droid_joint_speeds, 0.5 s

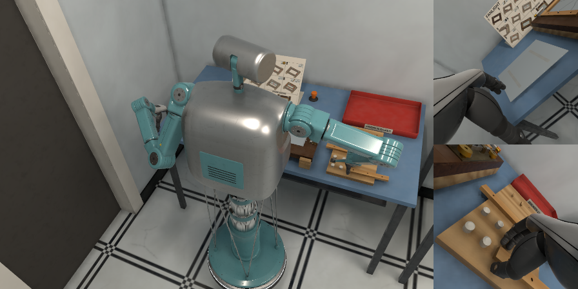R joints 9 80 -62 106 -10 -26 93, 315 -430 36, 0 -3 -100, 100 1 0, 37, tips 15 21 125, 21 73 125, 4 73 125. L joints -33 9 71 130 66 -89 -38, 151 490 195, 0 0 -100, -100 0 0, 96, tips 15 12 123, 21 -106 124, 4 -106 125. Torso joints 426. Base. Camera -904 -436 1401, 60 36 -72, 42 -90 -9

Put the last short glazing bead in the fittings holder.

[0.06, 0.28, 0.02, 0.29, 0.24, 0.04, -0.16, 0.61, 0.000, 0.000, 0.000, 0.000, 0.000, 0.000, 0.000, 0.000, 0.000, 0.00, 0.00, 0.00, 0.00, 0.00, 0.00, 0.00, 0.00, 0.000, 0.000, 0.000, 0.000, 0.000, 0.000, 0.000, 0.000, 0.000, 0.000, 0.000, 0.000, 0.000]
